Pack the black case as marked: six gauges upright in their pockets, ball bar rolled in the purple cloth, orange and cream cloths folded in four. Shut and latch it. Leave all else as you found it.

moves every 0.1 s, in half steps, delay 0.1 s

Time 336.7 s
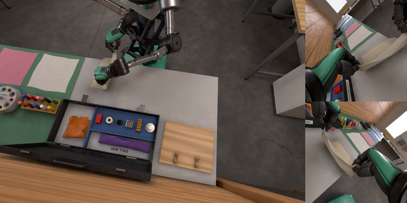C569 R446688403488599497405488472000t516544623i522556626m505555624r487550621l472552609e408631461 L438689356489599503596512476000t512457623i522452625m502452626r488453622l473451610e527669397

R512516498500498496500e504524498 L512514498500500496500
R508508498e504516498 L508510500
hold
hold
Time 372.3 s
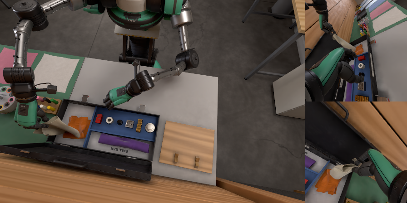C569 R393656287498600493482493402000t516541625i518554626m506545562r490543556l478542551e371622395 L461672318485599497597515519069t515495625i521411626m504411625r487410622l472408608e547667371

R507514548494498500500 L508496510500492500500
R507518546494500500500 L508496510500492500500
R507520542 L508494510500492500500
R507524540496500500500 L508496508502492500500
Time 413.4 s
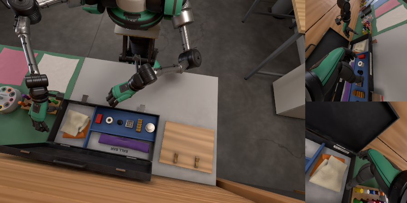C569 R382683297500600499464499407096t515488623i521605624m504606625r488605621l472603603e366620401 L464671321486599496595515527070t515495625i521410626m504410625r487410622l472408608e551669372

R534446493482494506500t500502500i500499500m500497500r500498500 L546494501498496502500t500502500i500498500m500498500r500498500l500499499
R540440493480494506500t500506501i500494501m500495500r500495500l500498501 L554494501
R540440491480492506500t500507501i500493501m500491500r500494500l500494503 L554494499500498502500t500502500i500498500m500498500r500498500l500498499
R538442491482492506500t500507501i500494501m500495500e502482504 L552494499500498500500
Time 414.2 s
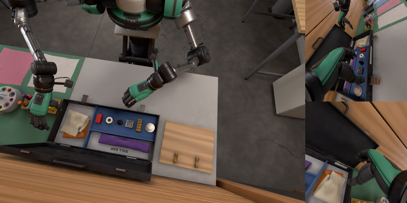C569 R396660292492596472474471408076t515501625i521592626m504592625r488592621l472594607e366613404 L484669320483598494594518530079t515500625i521406626m504406626r488406622l473407608e564670379

R552460479478494506500i500496500m500495500r500494500l501496501 L552494499500496502500t500502500i500498500m500498500r500498500l499496498
R555464477478494504500t500504500i500497500m500495500r500495500l500496501 L552494499
R553464477478494504500t500504500i500497500m500495500r499495500l500496500 L552494499498496500500t500502500i500498500m500498500r500498500l500496498
R553462477478496504500t500504500i500496500m500495500l499499500 L550494499
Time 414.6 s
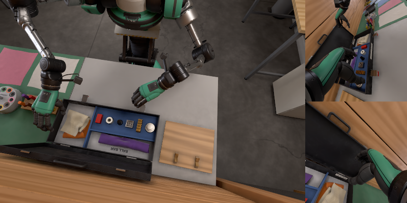C569 R406652287490590458478457413065t515506625i521587626m504586625r488585621l473585610e369613401 L494668320482598493593519533083t515503625i521404626m504404626r488404622l473406607e571669383

R553462477478496506500t500504500i500496500m500495500r500495500l499501499e524490479 L550496497500498502500t500502500i500498500m500498500r500498500l499495498
R553462477478496506500t500504500i500496500m500495500l499503498e527492477 L550498491500498504500
R553462477478494506500t500504500i500496500m500495500r500495500l499498498e524492481 L550498485t500502500i500498500m501497500r500497500l499495498
R555464477478494504500t500504500i500496500m500496500l499496498 L548500483498498504500
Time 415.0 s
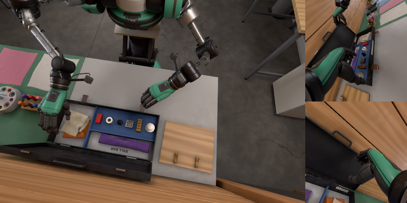C569 R417645282489582444483443419055t515511625i521582626m504579625r488579621l473583611e374611396 L504668318480598492592521534088t515505624i521402626m504402626r487402622l472402605e576668387

R553464475478494504500t500504500i500496500m500495500r500495500l499508498 L548498481498498504500t500502500i500498500m500497500r500497500l500498499
R549466475478496504500t500504500i500495500l500511499 L548500481t500502500
R543474475478498506500t500504500i500495500m500496500r500496500 L548500483500498502500t500503500i499498500m500498500r500497500l500498499
R533482473478498504500t500505500i500494500 L548500483500498504500
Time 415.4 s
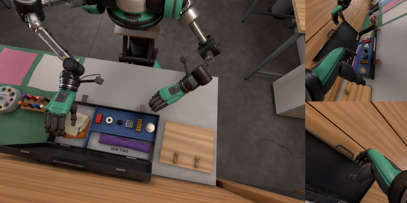C569 R427638276488573432487431429045t515516625i521576626m504574625r488574621l472590609e380612391 L514668314478597491591524535094t515508624i521399626m504399626r487398622l472399604e578668389

R527492471480498504500t500505500i500495500m500497500r500497500e526508479 L548498481498496504500t500502499i500498499m500497499r500498500l500498499
R523494471480500504500t500504500 L548500481498498504500
R525492471478500504500t500504500i500497500m500497500r500498500 L548500481498498504500t500502499i500497499m500497500r500498500l500498499
R525496471478500504500t499500500m500499500 L548500483t500502500
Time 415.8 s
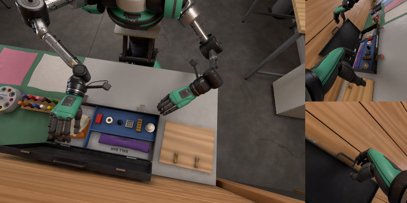C569 R432636270486562423489422439035t515521625i521571626m504571625r488571621l473590609e386614387 L523668310475596490589527536096t515510623i521397625m504396625r487396622l472397603e580667390

R525494469480500504500t500504499i500496499m500498499r500497500 L548498483498498502500t500503499i500498499m500498500r500497499l500498499
R523494469480500504500t500502500i500498500m500498500r500498500l500498500 L548498481498498504500t500502500i500499500
R519494476484500502500t500501500m500499500l500493500 L538500485
R510496488t500504499i500497499m500499500l500488500 L520500492
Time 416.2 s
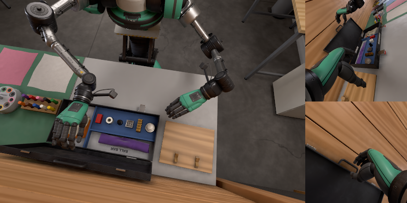C569 R436634263485551415491414450030t515523624i521568626m504569625r488569621l473587609e392619382 L533668306473596488588529537096t515513623i521394624m504394625r487393621l472396602e581666391

Rt500499500i501500500l500497500
R498498500498500500500t500503500i500498500m500499500l500496500
R498500502t500499500i500502500
Rt500502500i500499500l500491500
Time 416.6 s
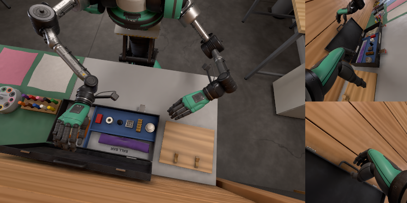C569 R436634263485550415491413451027t515525624i521567625m504568625r488569621l473579609e393619382 L533668306473596488588529537096t515512623i521394624m504394625r487393621l472395602e581666390

R500500500i500501500r500499500l500498500
R500500496t500502500i500498500l500495500
R500500492498500502500t499500500i500501500l500498500
R500500488496500502500t500502500i500499500m500499500l500495500
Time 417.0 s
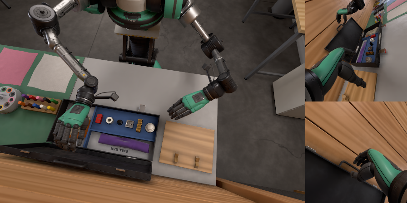C569 R436634262485549414491413451026t515526624i521567625m504568625r488568621l472573609e393620381 L533668306473596488588529537096t515512623i521394624m504394625r487393621l472395602e581666391

R498502488t500500501i500501500m500500501
R498502488496498500500m500499500l500499500
R498502488r500499500l500499500
R500502490496500500500l500499500
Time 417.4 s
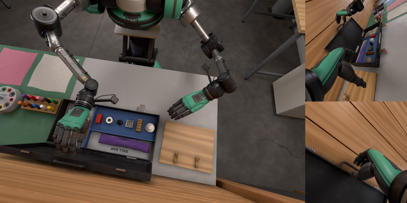C569 R436635259485547413492412453026t515526625i521567625m504567625r488568621l472571609e395621380 L533668306473596488588529537096t515512623i521394624m504394625r487393621l472395602e581666390

R500500490496500502500t500500499i500499500
R500500490496500502500
R500502488496500500500e514500494
R500502488496500500500
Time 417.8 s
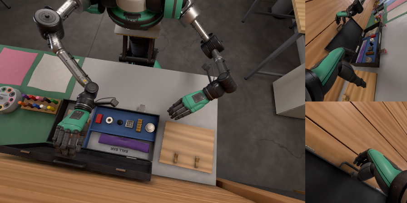C569 R436635257485545412493411456025t515526624i521567625m504567625r488567621l472570609e397622379 L533668306473596488588529537096t515512623i521394624m504394625r487393621l472395602e581666390

R498500488
R498498488498500500500
R498500490498500500500t500501500
R498500490t500505499i500498499m500499499
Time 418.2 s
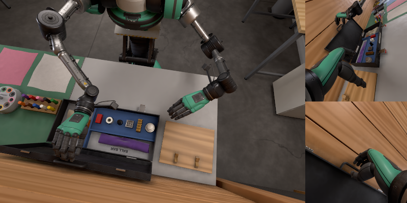C569 R436635254485543411493410457025t515526624i521566625m504567625r488567621l472570609e399623378 L533668306473596488588529537096t515512623i521394624m504394625r487393621l472395602e581666390

R498500488498500500500t500501500i501500500m500499500
R498500488498500500500t500504500i500498500m500499500
R498500488t501507499i500496500m500498500
R496498490498500502500t500498500i500501500m500501500
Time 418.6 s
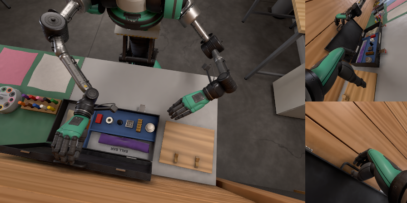C569 R435635252485543411493409458018t516531624i521564625m504565625r488567621l472570609e401624378 L533668306473596488588529537096t515512623i521394624m504394625r487393621l472395602e581666390

R498500490
R498500490498500500500t499495501
R500500492
R498500496498500500500
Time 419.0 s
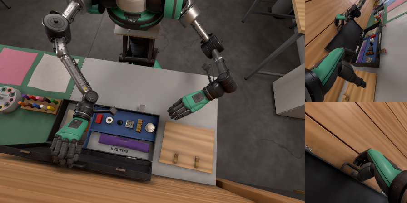C569 R435635250484541410493409459024t515527624i521566625m504567625r488567621l472570609e403626377 L533668306473596488588529537096t515512623i521394624m504394625r487393621l472395602e581666390

hold
hold
Ri500501500l500499500
R500498498t500503500i499500500r500499500
R498498494t501507499i500498500m500499500l500498500
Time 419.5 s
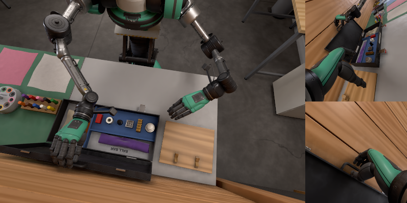C569 R435635250484541410493409460024t515528624i521567625m504567625r488567621l472569609e404626377 L533668306473596488588529537096t515512623i521394624m504394625r487393621l472395602e581666390

R498498494t501510497i500496499m500498499
R498498494500502500500t501509497i500495499m500497499
R500498496t499494501i500500501m500500501
Rt499491502i500502501
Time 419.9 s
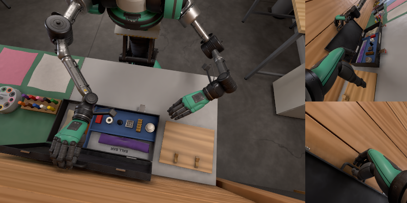C569 R434635248484541410493409460014t516535623i521563625m504565625r488566621l472568609e405627376 L533668306473596488588529537096t515512623i521394624m504394625r487393621l472395602e581666390

Rt499491503m500501501
Rt500497501
hold
Rt500506499i500497500m500496499r500497500l500496500
R500498500t500507500i500496500m500494500r500496500l500495500
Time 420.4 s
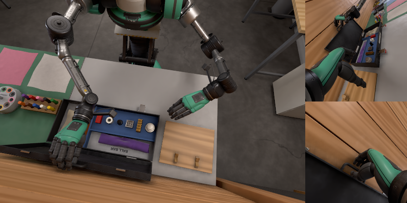C569 R434635248484541410493409460023t515527625i521565625m504566626r488566621l472568609e405627376 L533668306473596488588529537096t515512623i521394624m504394625r487393621l472395602e581666390

Rt500506500i500495500r500496500l500494500
Rt500505500i500495500m500495500r500496500l501494500
Rt500500499i500495500m500494500r500496500l501494500
Ri500495500m500495500r500496500l500494500
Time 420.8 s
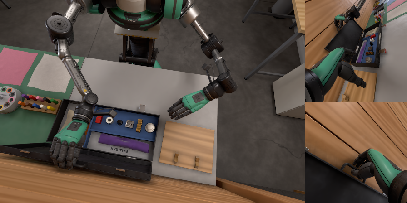C569 R434635248484541410493409460010t515533625i521559625m504558625r488561621l472560609e405627376 L533668306473596488588529537096t515512623i521394624m504394625r487393621l472395602e581666390

Ri500495500m500495500r500496500l500495500
Ri500495500m500499499r500496500l500496500
Ri500499499m500499499r500494500l500496500
Rt501508498i500497498m500498498r500493500
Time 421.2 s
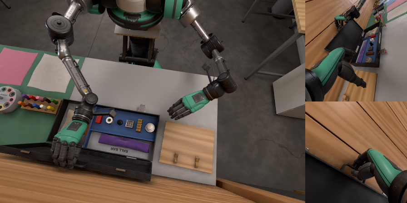C569 R434635248484541410493409460008t515532624i521555626m504555626r488556621l472553609e405626376 L533668306473596488588529537096t515512623i521394624m504394625r487393621l472395602e581666390

Rt502514496i499494497m500496498
Rt502517495i499491497m500495498r500498499
Rr501496498
Rm500495498l500499500
hold
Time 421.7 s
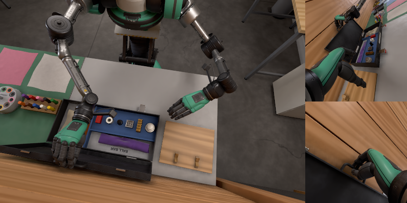C569 R434635248484541410493409460005t515534624i521554625m504554625r488553622l472550609e405626376 L533668306473596488588529537096t515512623i521394624m504394625r487393621l472395602e581666390

hold
Rm501495498
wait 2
R502498510498500498500
R504498522
R505496532498498498500
R507496536e470480511
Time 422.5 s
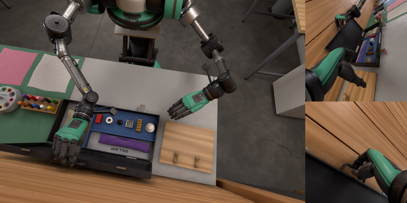C569 R435634251484540410493408461005t515534624i521554625m504554625r488553622l472550609e402625377 L533668306473596488588529537096t515512623i521394624m504394625r487393621l472395602e581666390

R507496542
R509498546498500500500
R509500548
R509502550498500500500
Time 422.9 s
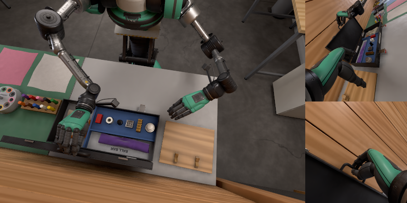C569 R437634260484539409493408462005t515534624i521554625m504554625r488553622l472550609e395622380 L533668306473596488588529537096t515512623i521394624m504394625r487393621l472395602e581666390

R509504552498500500500
R509506552496500500500e474492513
R509508552
R509510550
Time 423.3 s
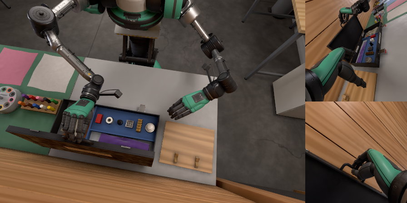C569 R438634271484536408494407464005t515533624i521554625m504554625r488552622l472550609e389621383 L533667306473596488588529537096t515512623i521394624m504394625r487393621l472395602e581666390

R509512548498500500500t501517494m500497499
R507512544
R507512540e486500508
R505512536498500498500e490498506
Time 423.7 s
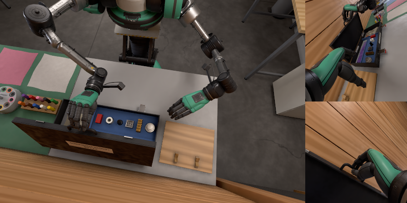C569 R440637280484535408494406465005t515534624i521554625m504554625r488552622l472550609e385621385 L533668306473596488588529537096t515512623i521394624m504394625r487393621l472395602e581666390

R505512530
R503510524
R502506514500500500500 L500498500
hold
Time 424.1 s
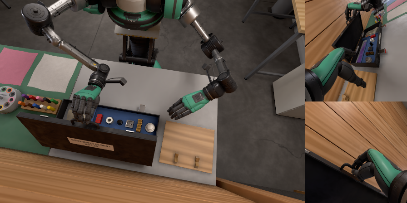C569 R441638286484534407493406466005t515534624i521554625m504554625r488552622l472550609e383622386 L533668306473596488588529537096t515512623i521394624m504394625r487393621l472395602e581666390

Rt501517494i499491497m500495499l501499500
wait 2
R502506508
R504510518
R503516526
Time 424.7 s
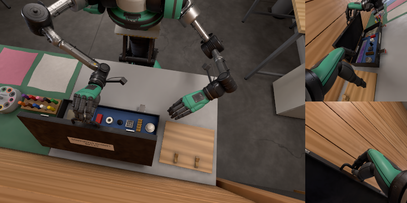C569 R441639287484534407494406466004t514534624i520553625m504553626r488552621l473549609e383622386 L533667306473596488588529537096t515512623i521394624m504394625r487393621l472395602e581666390

R505518530
R505524532502500500500e494502504
R505526534e494502504
R505530536e492508504
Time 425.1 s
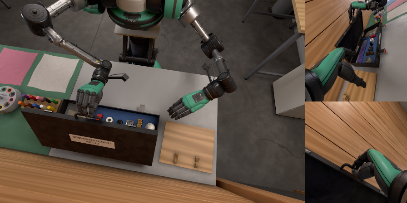C569 R443642293484534407494406466004t514534624i520553625m504553626r488551621l473549609e381623387 L533667306473596488588529537096t515512623i521394624m504394625r487393621l472395602e581666390

R505534538e494512502
R505538538502500500500e498510500
R505540538
R505544536
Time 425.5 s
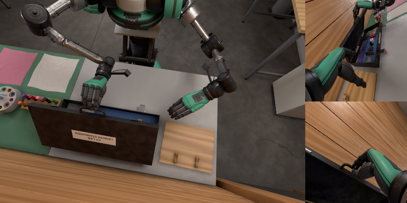C569 R444648302484534407494406466003t514535624i520553625m504553626r488551621l473549609e380625388 L533667306473596488588529537096t515512623i521394624m504394625r487393621l472395602e581666390

R505546534
R503546530
R503546528
R503544524e506514494
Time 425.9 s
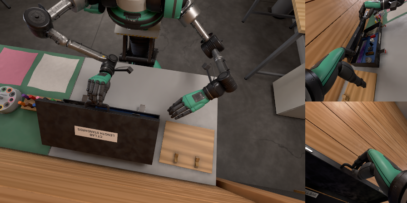C569 R445655310484535408494406466003t514535624i520553625m504553626r488551621l473549609e380629387 L533667307473596488588529537096t515512623i521394624m504394625r487393621l472395602e581666390

R504544522504500500500
R502540516
R502536514e500530500
R500532510t501513496i500495498m501497499r500499500e498536502
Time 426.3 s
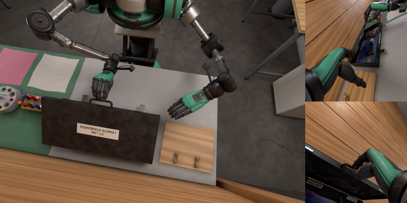C569 R447662316484536408494407465002t514535624i520552625m504552625r488550621l473549609e381633387 L533667307473596488588529537096t515512623i521394624m504394625r487393621l472395602e581666390

R500528506t500507498i501498499m500499499r499500500e496534504
R498520500
R498510494
hold
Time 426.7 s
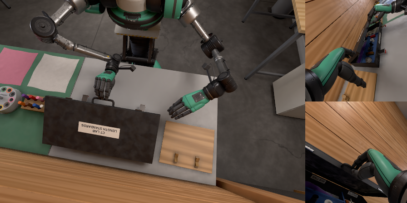C569 R447667318484536408494407465003t514534624i521552625m504552625r487550621l473549609e380637387 L533667307473596488588529537096t515512623i521394624m504394625r487393621l472395602e581666390

Ri500499500m500500501r501500500
hold
R498508492
R498516494500500498500
R498524498
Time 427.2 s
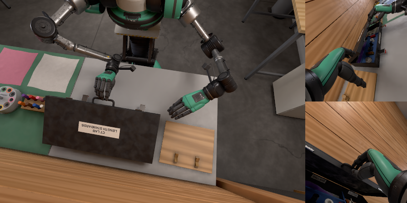C569 R447668319484536408494407464004t514534624i521553625m504553626r488550621l473549609e381638387 L533667307473596488588529537096t515512623i521394624m504394625r487393621l472395602e581666390

R500530500e500532504
R500534502502502500500t501510498i499496499m501497499e498538506
R500538504e498540508
R500540504t502512496i499495498e500542508
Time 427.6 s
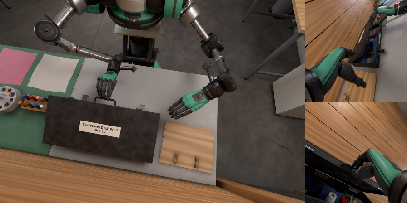C569 R448674321484537409493407464005t514533624i521553626m504553626r488550621l473549609e381644388 L533667307473596488588529537096t515512623i521394624m504394625r487393621l472395602e581666390

R500542504t502514496i500495498r500501500e500540510
R500546504t502515495i500495498m500497499e502540508
R500544502t502516495i500494498e500542512
R500544502t502517494m500496498e502542512
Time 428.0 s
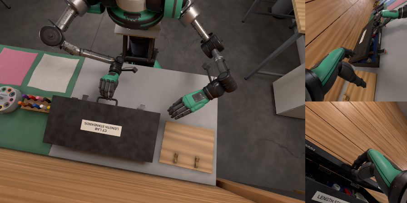C569 R448682324484537409493407464004t514533624i521552625m504553626r488551621l473549609e381653390 L533667307473596488588529537096t515512623i521394624m504394625r487393621l472395602e581666390

R498540500t502519493
R498538498
R500536496e502532512
R498532496500500500500e500532516
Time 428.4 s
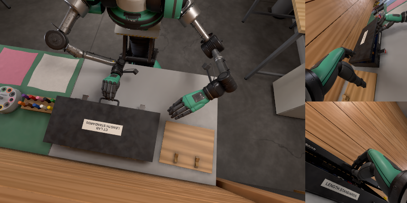C569 R448689326484537409493407464004t514533624i521552625m504552625r488551621l473549609e382659392 L533667306473596488588529537096t515512623i521394624m504394625r487393621l472395602e581666390

R498526494
R498518492
R498508492500500500500
hold
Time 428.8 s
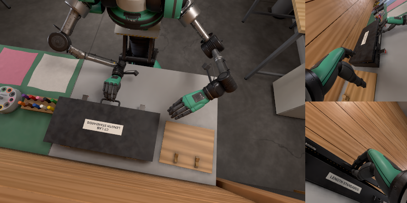C569 R448694327484538409493407463004t514533624i521552625m504552625r488551621l473549609e382662393 L533667306473596488588529537096t515512623i521394624m504394625r487393621l472395602e581666390

hold
Rt503519494m500498500
R498502492
R498506492
R498508492
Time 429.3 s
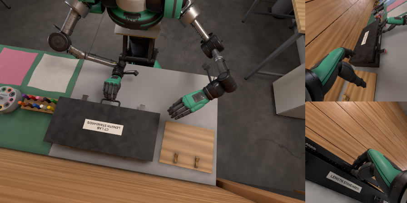C569 R448694327484538409493407463004t514533624i521552625m504552625r488551621l473549609e382663394 L533667306473596488588529537096t515512623i521394624m504394625r487393621l472395602e581666390

R498508492
R498508494
R498508494t503520493
R498508494
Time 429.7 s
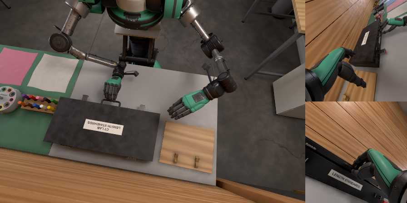C569 R448696327484538409493407463004t515533624i521552625m504552626r488551621l473549609e383664394 L533667306473596488588529537096t515512623i521394624m504394625r487393621l472395602e581666390

R498508494
R498508494
R498508494
R498508494
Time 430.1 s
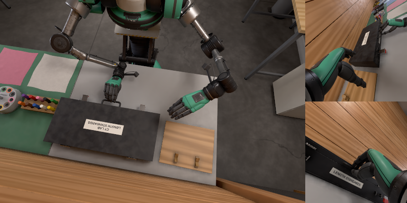C569 R448698327484537409493407463004t515533624i521552625m504553626r488551621l473549609e383665394 L533667306473596488588529537096t515512623i521394624m504394625r487393621l472395602e581666390

R498510492
R500500498i499493497m500495498
R500500494
R498500492
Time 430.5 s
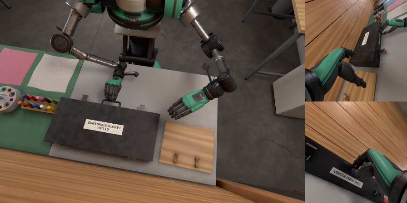C569 R448698327484537409493407463003t515536624i521553626m504554626r488552621l473549609e383665394 L533667306473596488588529537096t515512623i521394624m504394625r487393621l472395602e581666390

Rt502513496
hold
Rt501507498i500496499m501496498r500501500
Rt501506498i500497499m501497498
R498500492t500503499i500499499m500499499r500500501
R498498496t500500499i500501500m499501500r500501500l500501500
R500498500t500499500m499502500l500502500
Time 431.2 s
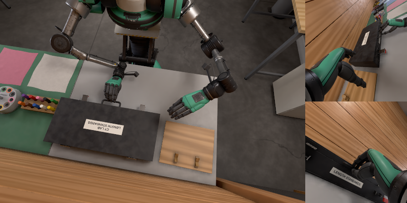C569 R448698327484538409493407463005t515534624i522554625m504555626r488553621l473549609e383665394 L533667306473596488588529537096t515512623i521394624m504394625r487393621l472395602e581666390

R500498504i500501500
R502500514t500499500i500502500m500502500r500502500l500502500
R504500522t500498500i500503500m500503500r500503500l500503500e496512512
R505500532t500492500i500510500m500511500r500509500l500510500e494522520
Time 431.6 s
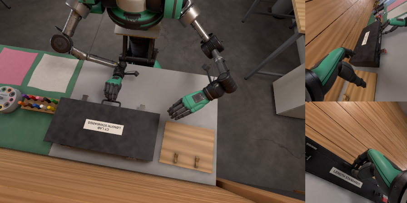C569 R449698329484538409493407463009t515532624i522557626m503557626r488555621l473552609e383666395 L533667306473596488588529537096t515512623i521394624m504394625r487393621l472395602e581666390

R507498536t500488501i500514500m501514500r500515501l500520500e491526524
R503500526t500492501r500513501e494520518
R502498510t500497500m501505499r500508500
Rl500504500
